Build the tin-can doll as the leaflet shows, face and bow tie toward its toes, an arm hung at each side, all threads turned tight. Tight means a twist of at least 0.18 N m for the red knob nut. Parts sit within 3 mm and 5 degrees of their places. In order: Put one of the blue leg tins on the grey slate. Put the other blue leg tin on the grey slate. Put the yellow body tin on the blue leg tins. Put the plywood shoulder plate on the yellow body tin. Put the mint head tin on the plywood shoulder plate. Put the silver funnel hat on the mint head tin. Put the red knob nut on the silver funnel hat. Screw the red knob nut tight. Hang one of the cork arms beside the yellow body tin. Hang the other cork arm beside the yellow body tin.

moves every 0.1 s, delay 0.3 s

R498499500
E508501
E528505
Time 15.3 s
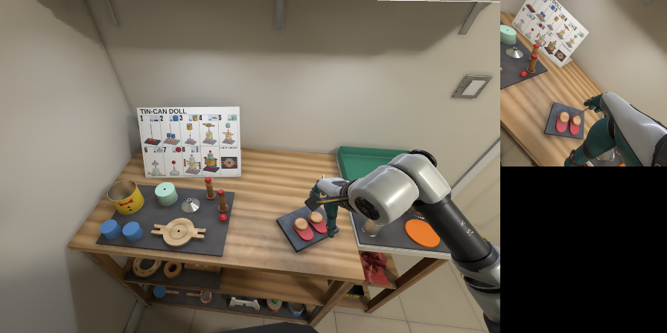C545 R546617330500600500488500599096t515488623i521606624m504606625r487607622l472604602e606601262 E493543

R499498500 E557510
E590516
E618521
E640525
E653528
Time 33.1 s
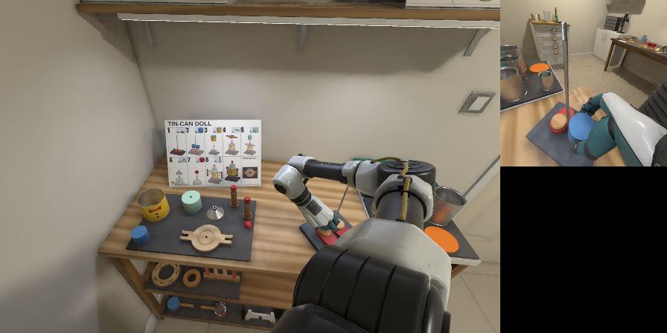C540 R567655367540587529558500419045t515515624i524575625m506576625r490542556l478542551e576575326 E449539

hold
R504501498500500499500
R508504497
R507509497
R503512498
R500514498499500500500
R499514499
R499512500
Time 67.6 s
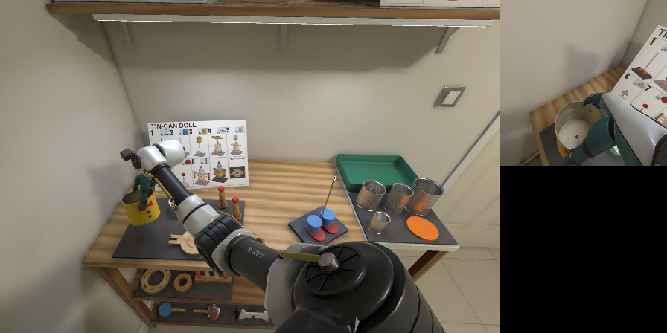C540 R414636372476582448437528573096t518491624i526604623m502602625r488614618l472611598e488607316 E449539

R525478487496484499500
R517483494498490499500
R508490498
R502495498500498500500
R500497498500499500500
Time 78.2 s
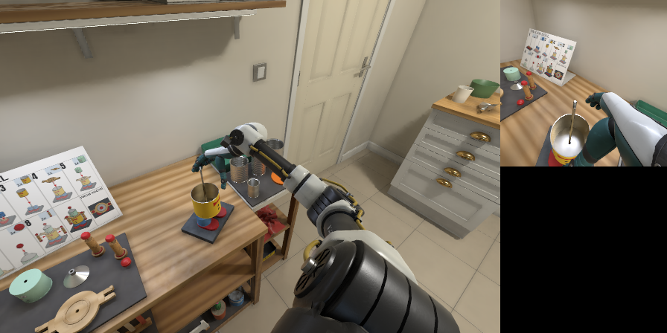C540 R466628390470589466420496559096t515481619i521613621m504614622r488612618l472609599e549599329 E449539

Rr502463450l505451456
Rl502481460
Rr501499492l500499481
Rr500500498l501500496
R503498498501500497500t500511501i500488501m500488500r500500498l501500497
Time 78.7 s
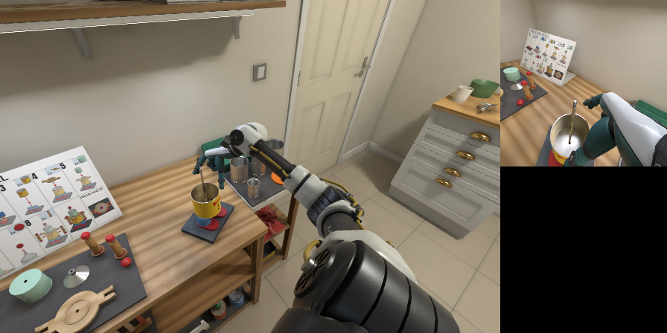C540 R466628390470589465420496559096t515488623i523605625m506606625r490541570l478538567e549599329 E449539

R508498496502502491500t500511501
R516497493505504482500t500513501i500488500m500488500
R525495489509508474500t500512500i501491499m500488500
R530493480512512470500t500513500i501489500m500488500
R530493466513515469500t500512500i500488500m500488500
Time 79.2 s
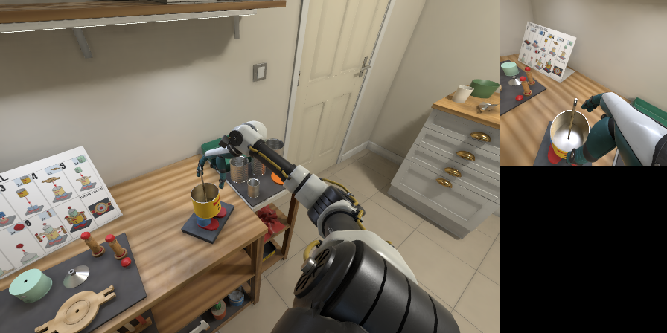C540 R470628389481593469421504562079t515499624i523593626m506595625r490540566l479539560e550599329 E449539

R525497452511514475500t500504500i500498500m500499500
R518505441507511482500t501514499i499493500m500494499r500500498l500500498
R511514438502508490500t500503500i500498500m500496500r500500499l500501500
R505520439497507496500t500507499i500494499m500494499l500500499
R501523444495506500500t500497500i501500500m500499500r500500501l500500501
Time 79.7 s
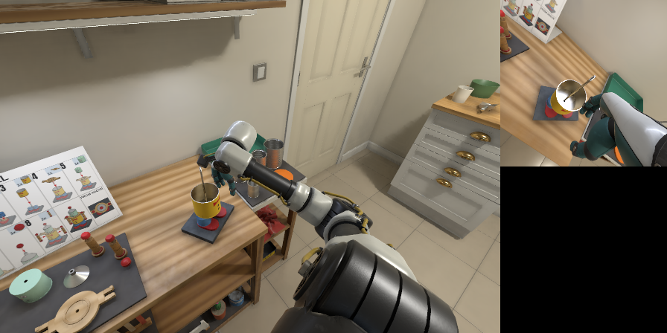C540 R484628371518597487443522579054t515513624i524582625m506583625r490540566l479539559e554606322 E449539

R499523453494506502500i500501500
R497520465494505502500
R497514477496505502500
R497509487497503502500
R498504494
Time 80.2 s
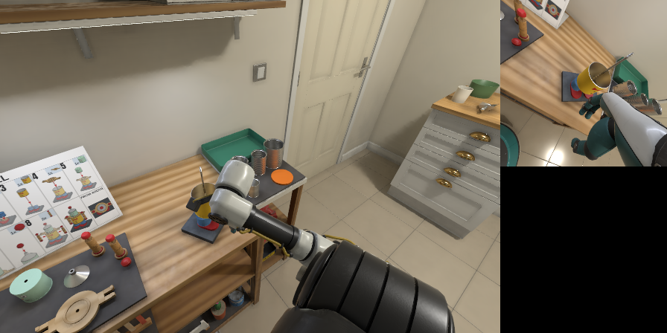C540 R486638347517596478452527583047t515516624i524578625m506578625r490540566l479539559e553621304 E449539

hold
R499499499
hold
hold
hold
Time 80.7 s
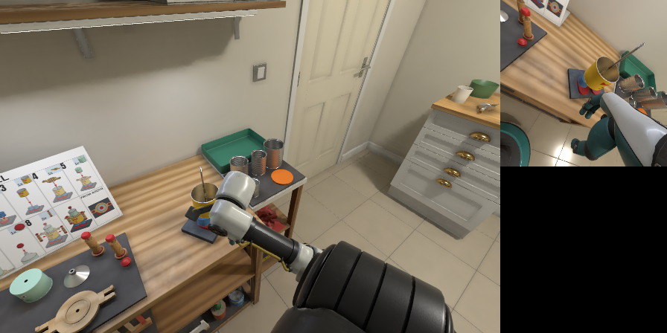C540 R485641343514596475454528584047t515516624i523579625m506578625r490540566l479539560e553623300 E449539

R498499499
R497499499
hold
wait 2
B500500503
B500500511
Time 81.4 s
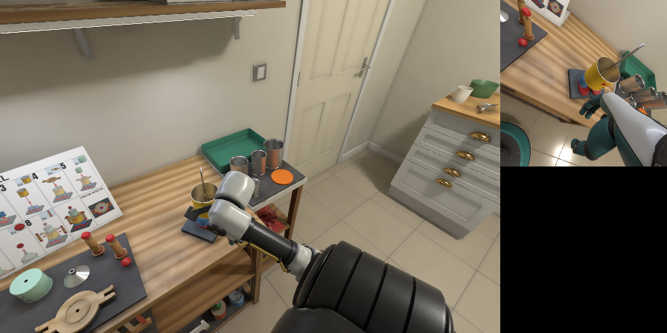C540 R485641343514596475454529584047t515516624i523579625m506578625r490540566l479539560e552624300 E449539

B500500522
B500500533
B500500544
B500500554
B500500562
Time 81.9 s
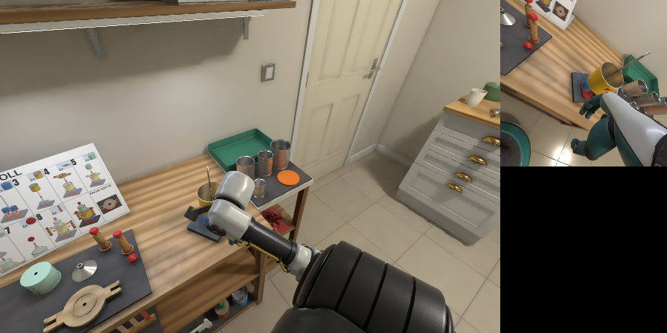C540 R485641343514596475454528584047t515516624i523579625m506578625r490540566l479539560e552624300 E449539

B500500569
B500500573
B500500576
B500500578
B500500578
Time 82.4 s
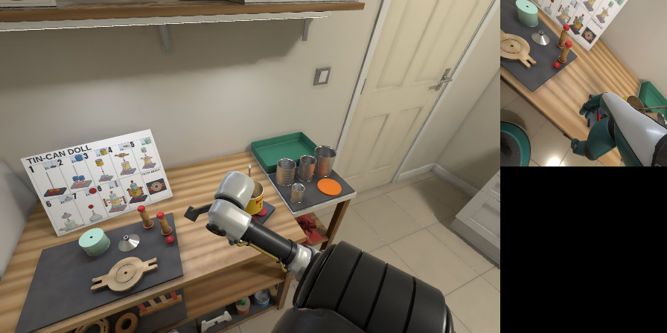C540 R485641343514596475454528584047t515516624i523579625m506578625r490540566l479539560e552624299 E449539

B500500575
B500500570
R499499499 B500500565
B500500556
B500500548
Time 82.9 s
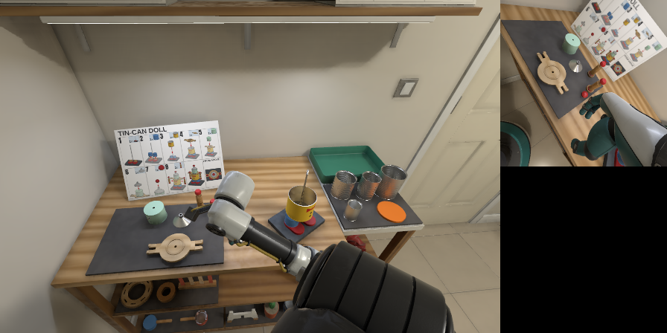C540 R485641343515596475454529584047t515516624i523579625m506578625r490540566l479539560e552624299 E449539

B500500538
B500500526
B500500515
hold
hold
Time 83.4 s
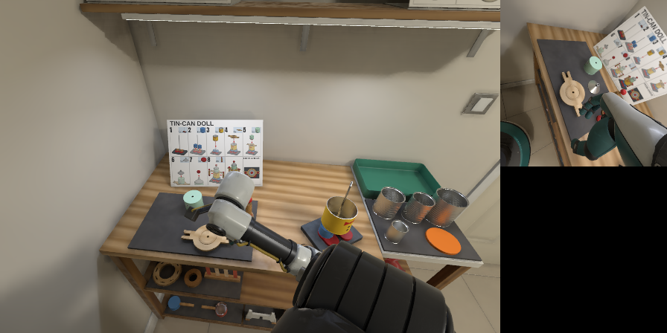C540 R485641343515596475454529584047t515516624i523579625m506578625r490540566l479539560e552624299 E449539

hold
hold
hold
R499505505502507501500
R499512512504515502500
R500523522507525503500
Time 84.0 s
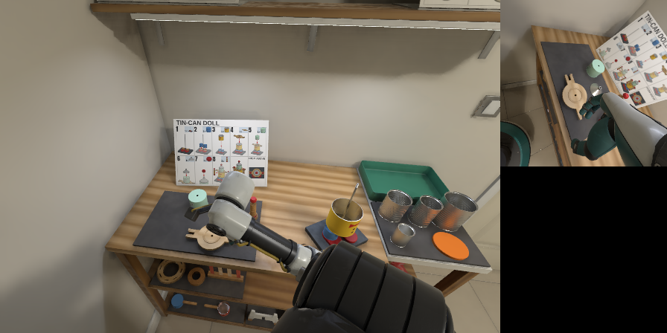C540 R485641343514596475454528584047t515516624i523579625m506578625r490540566l479539560e552624300 E449539

R501530529511532503500
R502531530514532502500
R502527526515528501500
R502521520513521500500
R501513513510514499500
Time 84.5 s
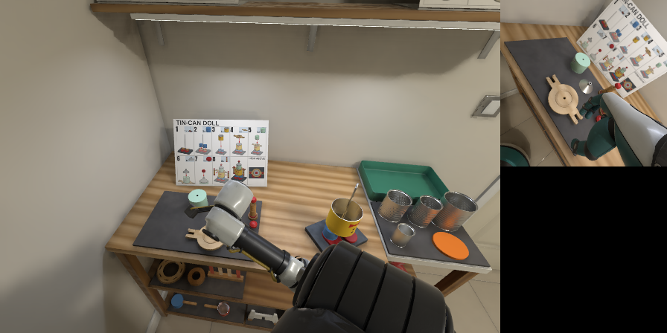C540 R485651353502599483487517598048t515516624i523579625m506579625r490540566l479539560e544630289 E449539

R500506507506507499500
hold
R500499500501500500500
hold
hold
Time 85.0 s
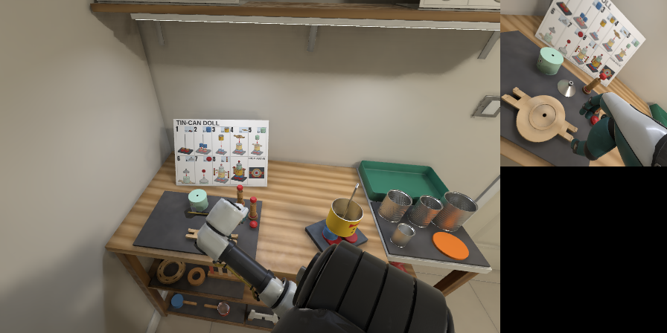C540 R486659362500600499514501599048t515516624i523579625m506579625r490540566l479539560e538633283 E449539

R499499499
hold
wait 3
R499509499
R499520498
R499528498
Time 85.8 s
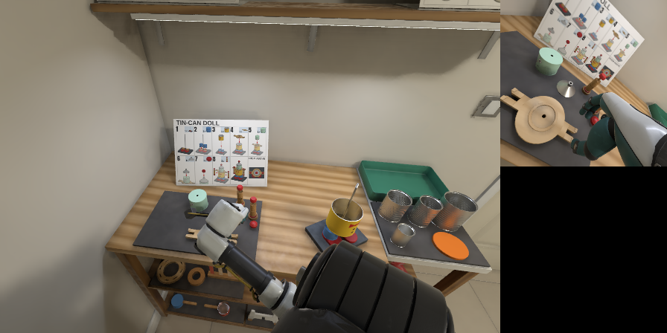C540 R486660362500600500513500599048t515516624i523579625m506579625r490540566l479539560e538633283 E449539

R498528499
R498524499
R499517499
R500508499
hold
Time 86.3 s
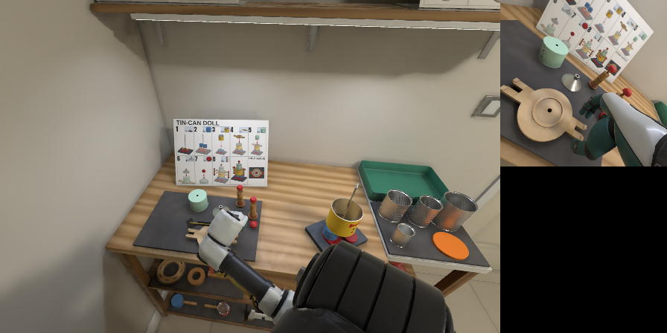C540 R485672362500600500513500599048t515516624i523579625m506579625r490540566l479539560e537634279 E449539

hold
hold
Rt500505500i500495500m500496500
hold
Ri500495500m500496500
Rt500504500i500495500m500496500
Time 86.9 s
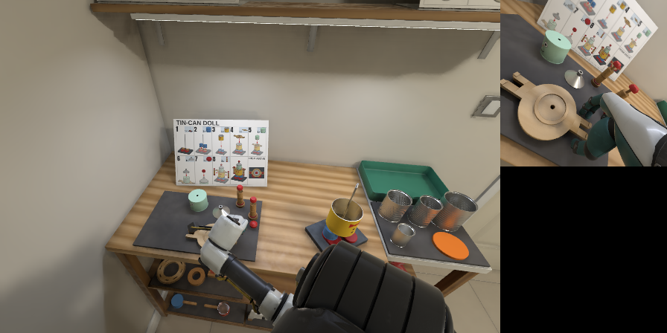C540 R486674362500600500513500599046t515516624i523578625m506578625r490540566l479539560e537634278 E449539

Ri500495500m500496500
Rt500503500i500495500m500496500
Rt499503500i500495500m500496500
Rt499504500i501500500m500496500
Rt500499500i500501500m500496501
